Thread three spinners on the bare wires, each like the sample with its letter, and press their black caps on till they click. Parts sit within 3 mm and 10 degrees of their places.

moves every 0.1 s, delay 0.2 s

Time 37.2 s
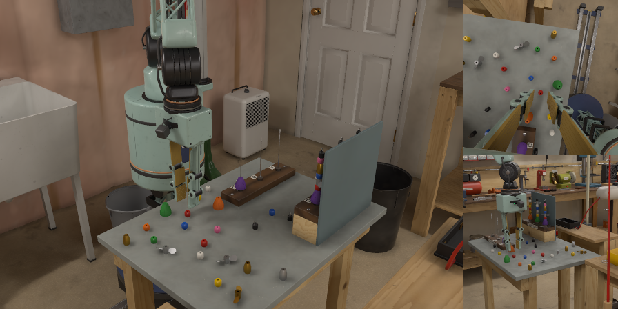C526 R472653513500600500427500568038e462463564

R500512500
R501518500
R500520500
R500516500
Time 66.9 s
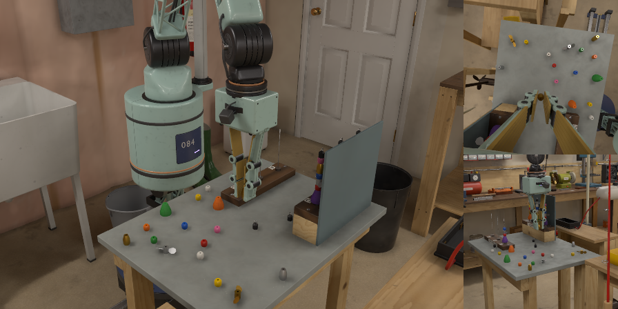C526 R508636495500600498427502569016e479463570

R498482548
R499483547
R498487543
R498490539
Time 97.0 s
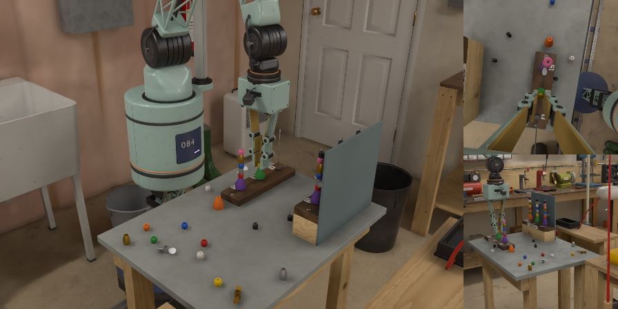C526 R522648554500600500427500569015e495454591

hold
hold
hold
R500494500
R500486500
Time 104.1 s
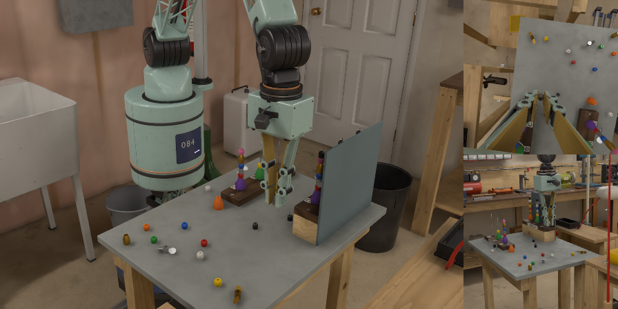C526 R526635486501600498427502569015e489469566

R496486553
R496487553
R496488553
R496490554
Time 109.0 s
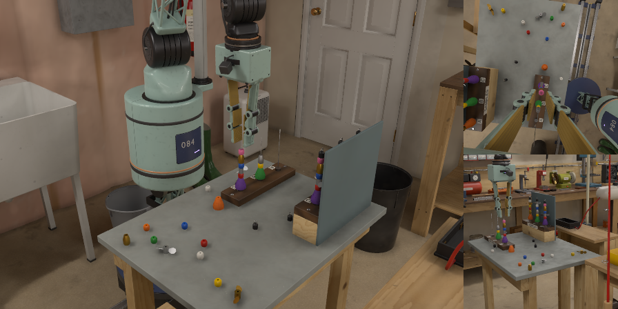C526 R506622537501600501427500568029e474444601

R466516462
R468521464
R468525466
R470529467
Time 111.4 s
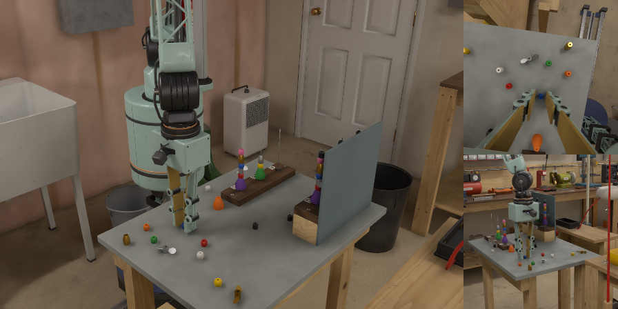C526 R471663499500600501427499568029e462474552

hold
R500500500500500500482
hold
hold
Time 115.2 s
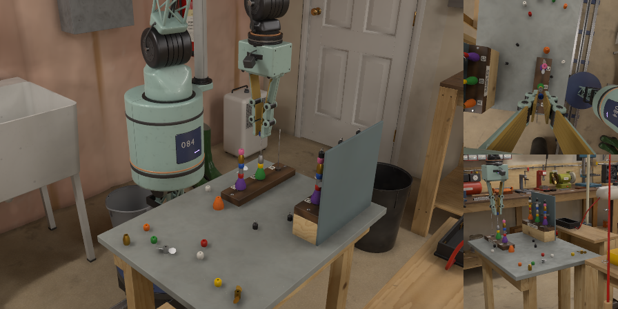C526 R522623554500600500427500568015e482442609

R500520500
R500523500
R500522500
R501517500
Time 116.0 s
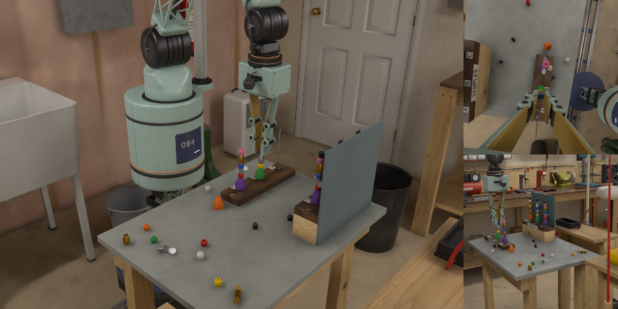C526 R522637554500600501427499568015e489449599

R500500500
R500500500500500500515
hold
hold
hold
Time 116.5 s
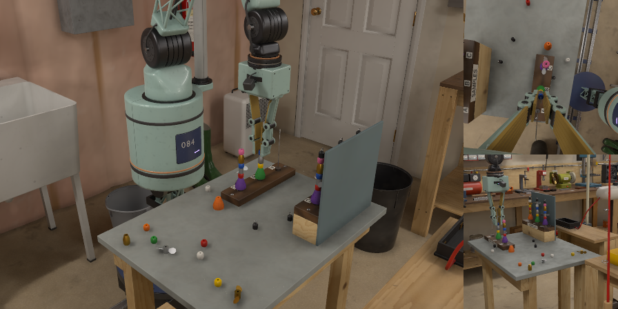C526 R522637554500600500427500568015e489449599

hold
hold
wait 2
R500493500
R500485500
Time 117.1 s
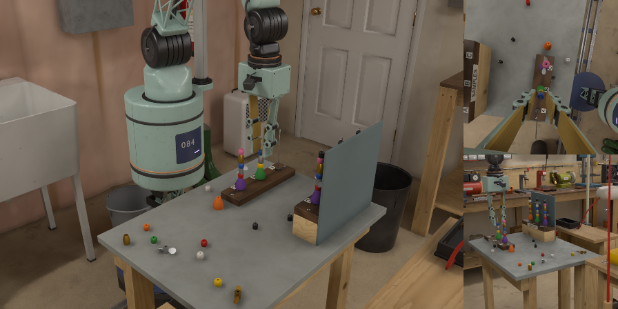C526 R522637554500600500427500568030e489449599

R498471500
R497462499
R490462498
R483471496
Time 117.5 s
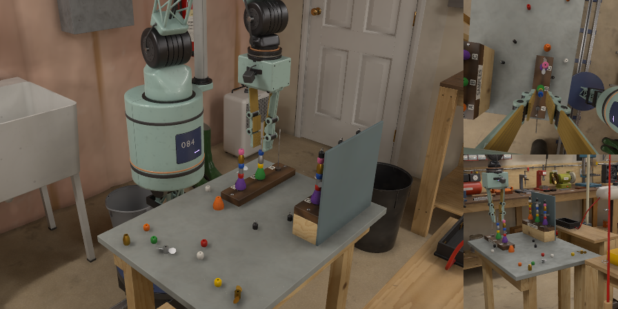C526 R522630554500600500427500568030e485445604

R472488493
R463504492
R459520490
R459530491
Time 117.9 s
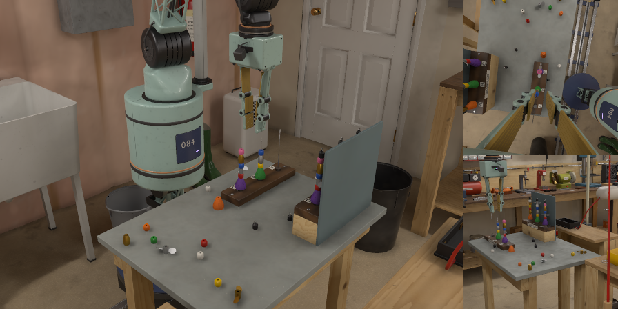C526 R514618553501600500427500568030e475440613

R461538491
R464542493
R470542494
R475540495
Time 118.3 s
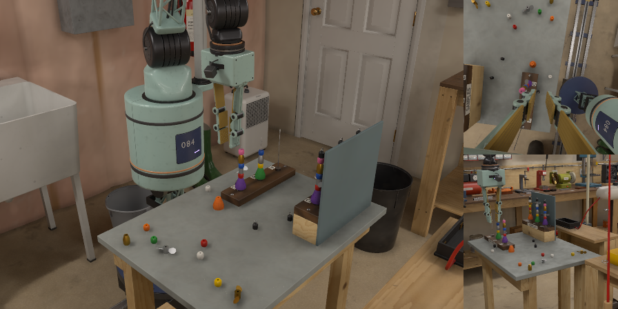C526 R496630549502600501427500568030e471443601

R482535496
R488529498
R495520499
R498512500
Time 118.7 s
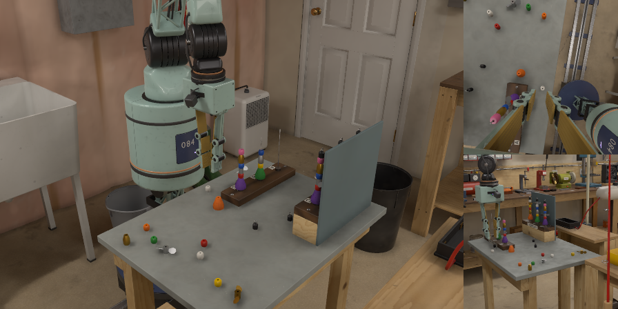C526 R485647546501600501427500569030e471452584

R499505500
hold
hold
R500506501
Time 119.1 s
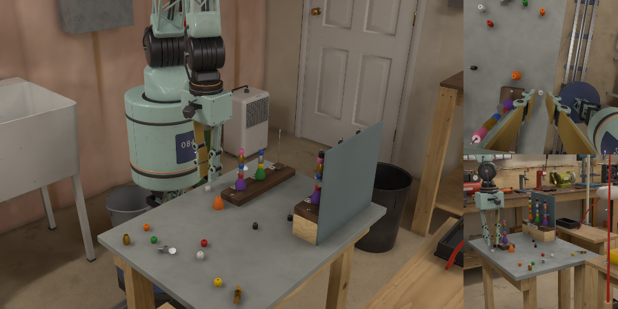C526 R484653546500600501427500568030e472456578

R500513501
R500519500
R500520500
R500516500
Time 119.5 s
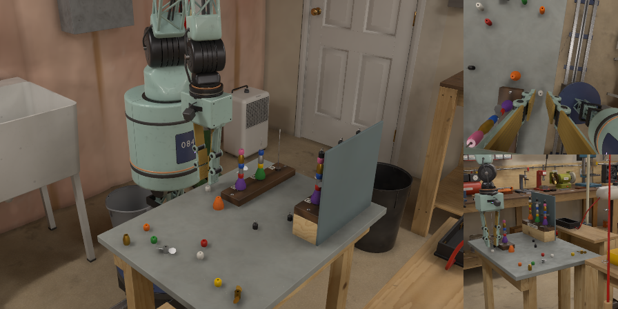C526 R484656546500600500427500568030e474457575

R500510500
R500504500
hold
hold
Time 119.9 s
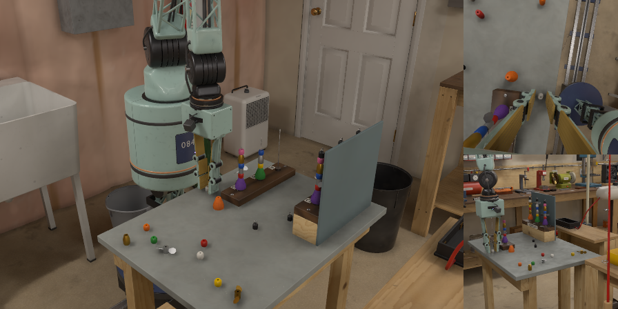C526 R484663546500600501427499568030e476463568

hold
R500500500500500500481
hold
hold
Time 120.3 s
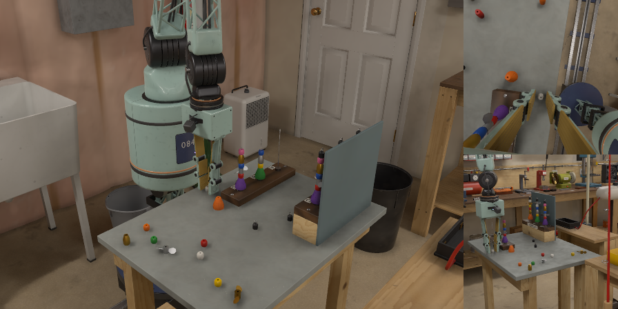C526 R484663546500600500427500568030e476463568

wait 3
R500500500500500500495
hold
hold
R500494500
R501487500
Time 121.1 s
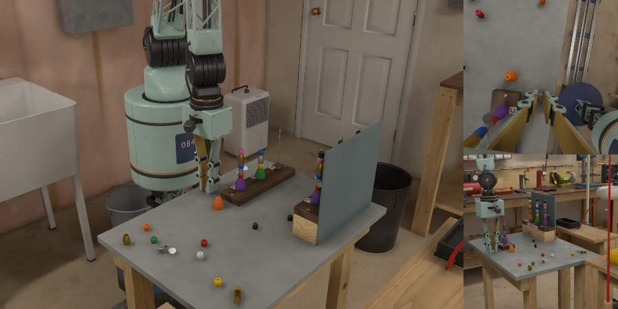C526 R484663546500600500427500568015e476463568

R503475501
R507465502
R515458504
R522458505
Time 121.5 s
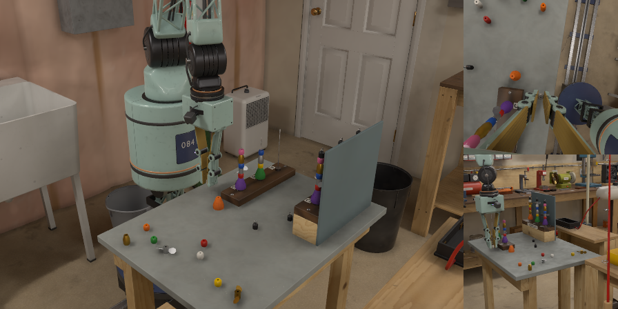C526 R485655546500600500427500569015e474458574

R528460506
R532462507
R537467508
R539470508
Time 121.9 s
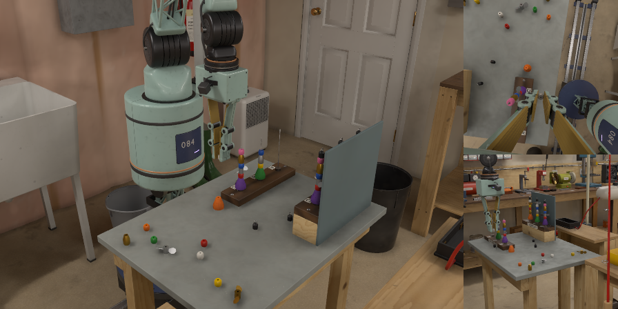C526 R495636549499600499427500569015e474447594

R538476508
R536482508
R531489506
R525495505
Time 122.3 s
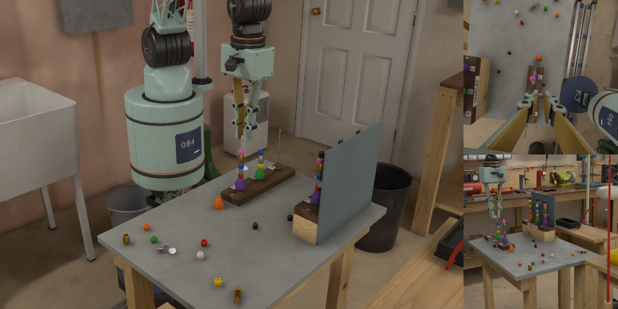C526 R511624552498600499427499569015e477442607

R517500503
R510502502
R505502501
hold
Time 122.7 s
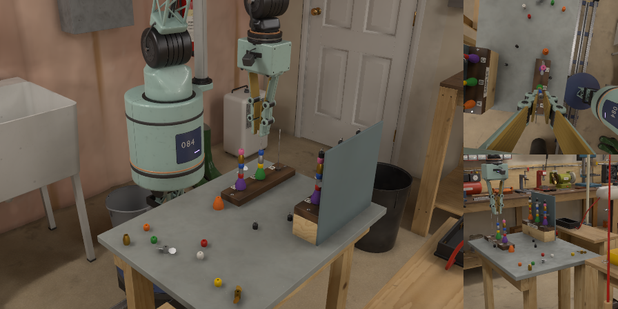C526 R521622554499600500427499569015e481442610

hold
hold
R500502501
R500504501
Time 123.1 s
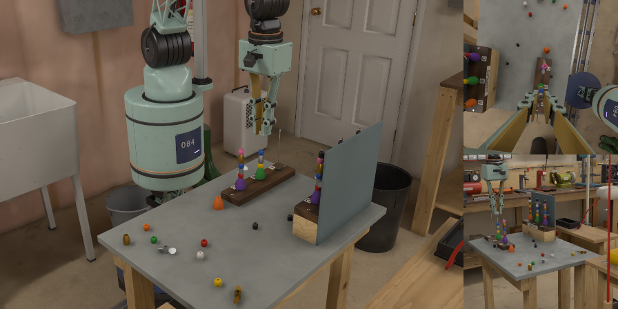C526 R522622554500600500427500568015e481442610

R500506500
R500507500
R500510500
R500513500
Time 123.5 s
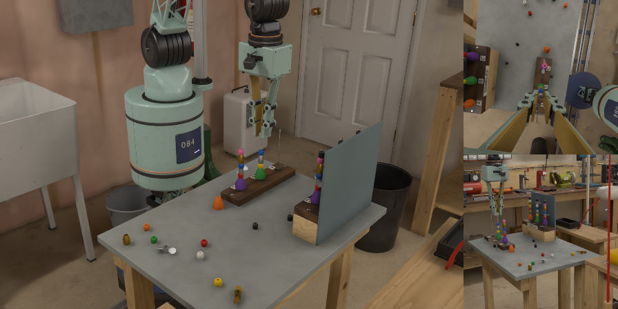C526 R522624554500600500427500568015e482443609

R500516500
R500517500
R500513500
R500508500
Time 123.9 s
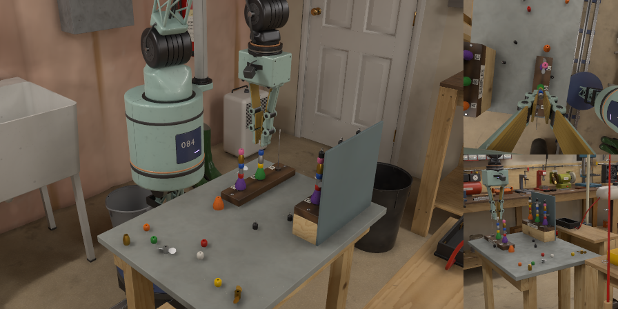C526 R522630554500600501427499568015e485445605

hold
R500501500
hold
hold
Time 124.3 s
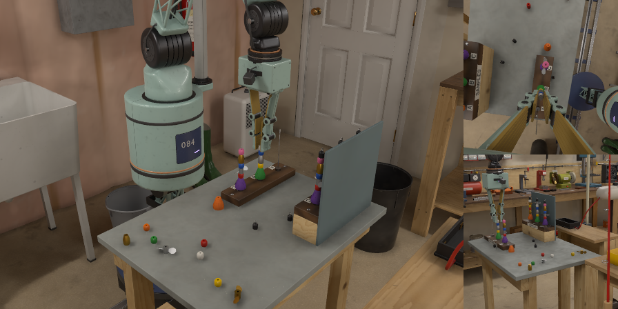C526 R522634554500600500427500568015e487447602

R500500500500500500515
hold
hold
hold
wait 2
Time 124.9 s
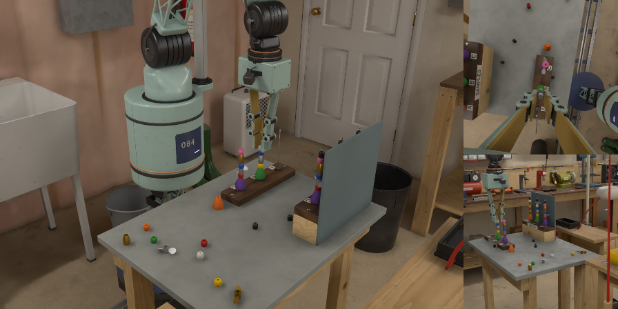C526 R522634554500600500427500568027e487447602

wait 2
R500494500
R499487499
R496478496
R493473490500501500500
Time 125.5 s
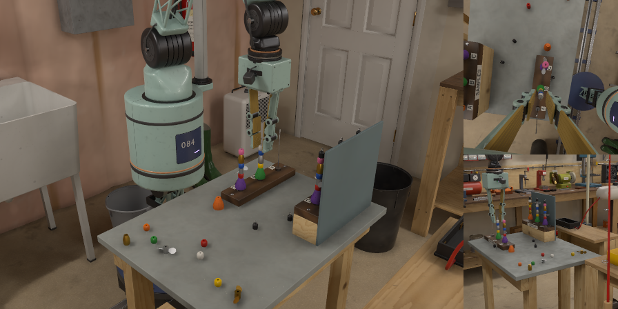C526 R522633554500600500427500568030e487446602

R486475479500503500500
R478482469500507500500
R473492462500511501500
R470499460500514501500
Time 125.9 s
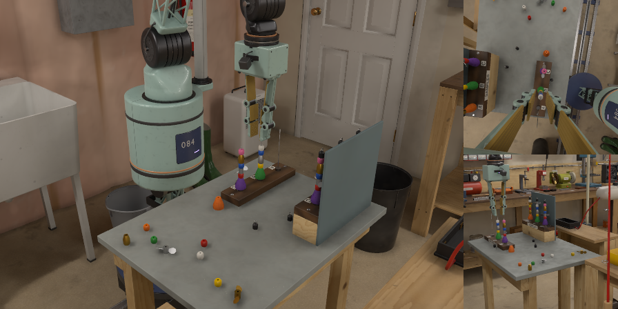C526 R518622549500600500429501570030e479442608

R470506458500516501500
R469510458499517501500
R470512459498516502500
R471514460498516502500
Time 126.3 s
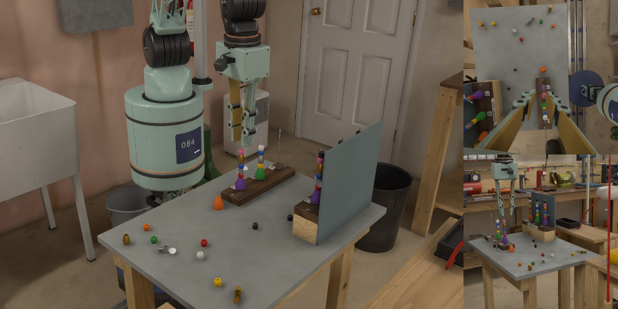C526 R506621532501600502444499583030e473445599

R471517460498516501500
R471518460498516501500
R471519461498516502500
R472521462498516502500
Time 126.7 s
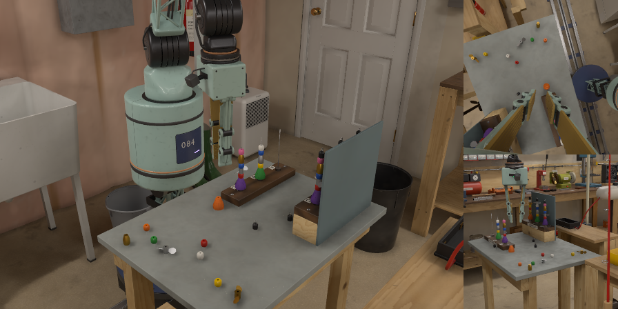C526 R493626515501600502466499594030e468451585

R472523462498516501500
R473523462498516501500
R473525463498516501500
R474526464498516501500
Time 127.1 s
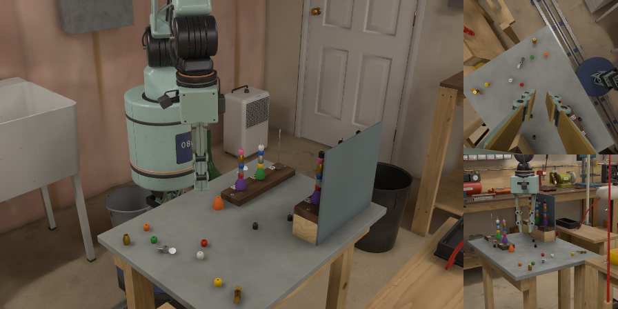C526 R480635498501600502490498599030e463459570

R476526467498515501500
R479524471498513502500
R483521477498511502500
R487517483497508501500
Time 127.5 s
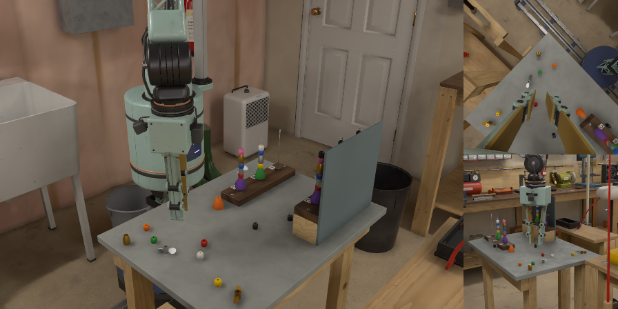C526 R469645483501600502514498599030e458470556

R492512489497505501500
R495507493
hold
R499501499
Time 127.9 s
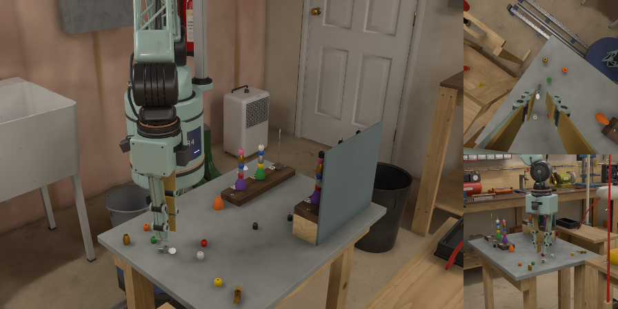C526 R463653475500600501526499597030e455476548

hold
R500501500500500500500
hold
R500501500
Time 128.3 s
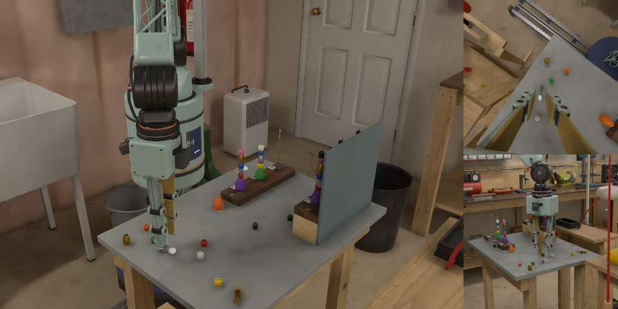C526 R462653474500600500526500596030e455477548

R500505500
R500511500
R500518500
R500521501
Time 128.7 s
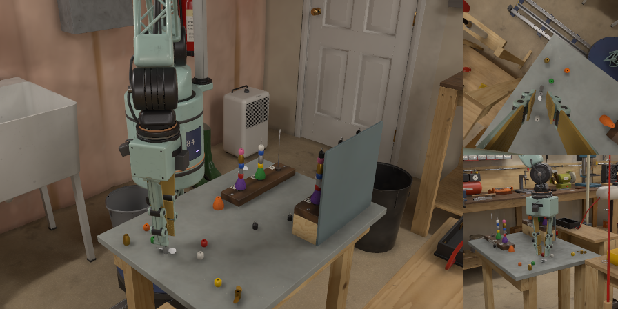C526 R462655474500600500526500596030e455477547

R500517500
R500509500
R500504500
hold
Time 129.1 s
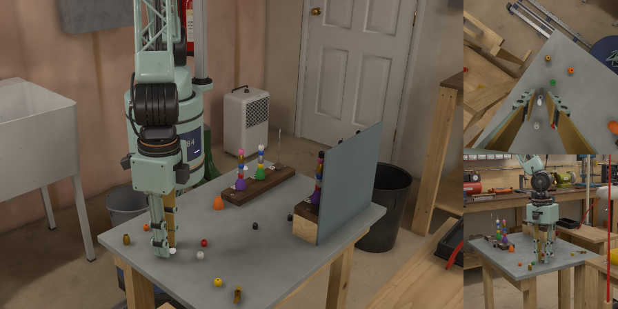C526 R462663474500600500526500596030e455482543

hold
hold
R500500500500500500479
hold
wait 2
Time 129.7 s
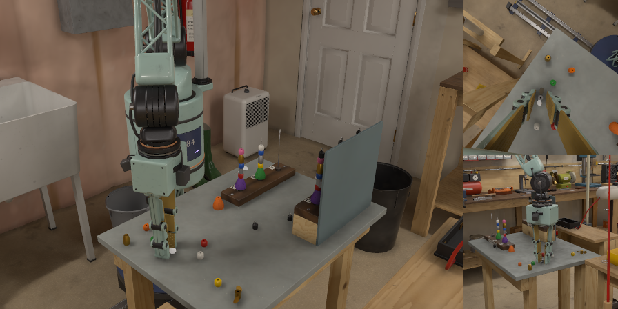C526 R462663474500600500526500596030e455483542

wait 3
R500500500500500500496
hold
hold
R500493500
R502485502500499500500
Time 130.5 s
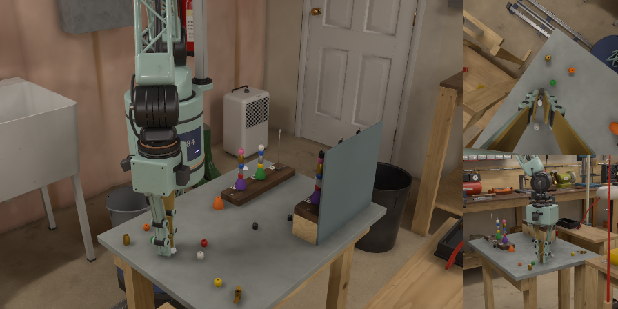C526 R462663474500600500526500596012e455483542

R507475510500495500500
R514469518500491500500
R520465527501487500500
R524466532501485500500
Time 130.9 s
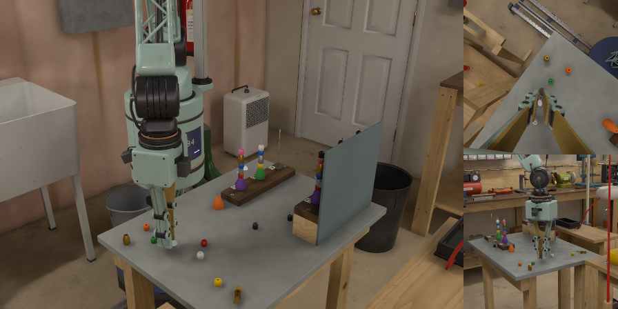C526 R464657476500600500523500597012e456478547

R525469535502485500500
R526471537502485500500
R527474537502485500500
R528475539502484500500
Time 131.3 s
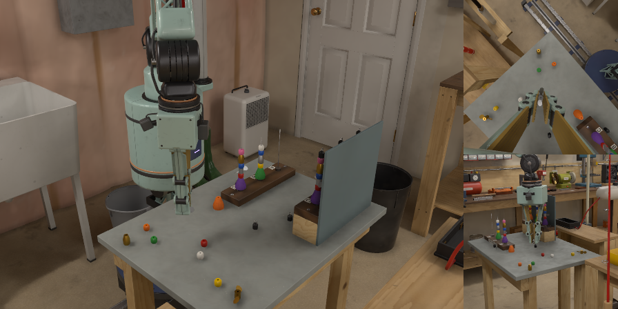C526 R474642489500600498502502600012e461465562

R529477540503484499500
R530479540503485499500
R530481540503485499500
R530482542502485499500
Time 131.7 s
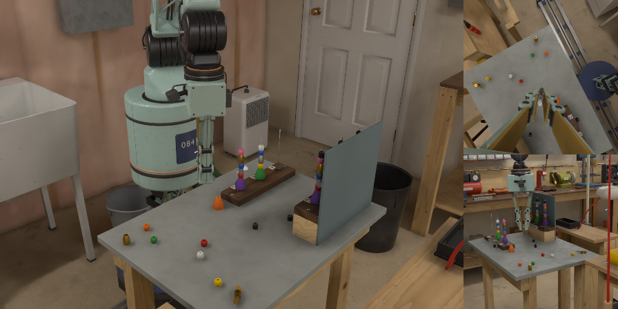C526 R486631506499600498478502598012e467454578

R530485542502484499500
R531487542502484499500
R531491542503485500500
R531494543503485499500
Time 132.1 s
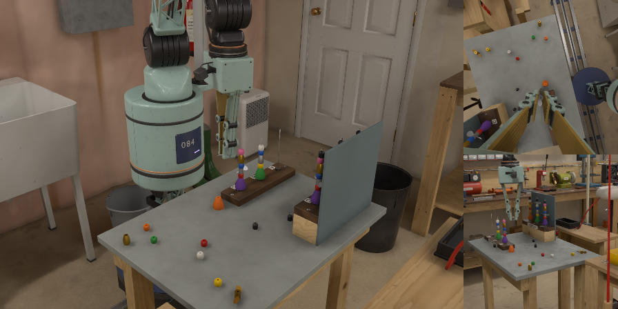C526 R499623524499600498456502590012e472446594

R530498541502486499500
R527501538502487499500
R523505530502489499500
R517506523503492498500
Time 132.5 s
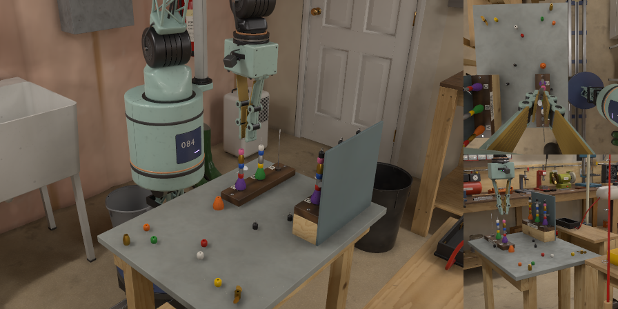C526 R513620542499600498437501578012e477442606

R511505515502495498500
R506503509
R503502505
hold
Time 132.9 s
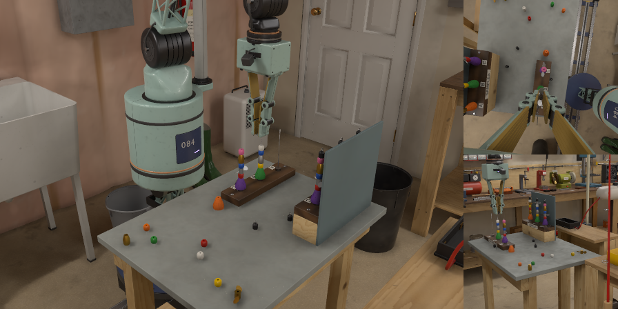C526 R521622553499600499428500569012e481442610

hold
hold
R501502500
R501505500
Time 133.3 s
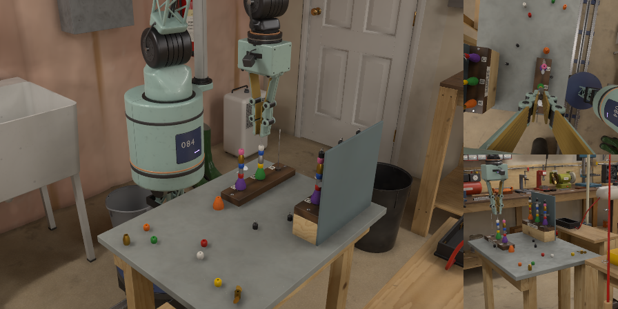C526 R521622554500600500428500569012e481442610

R500507500
R500507500
R500510499
R500513500
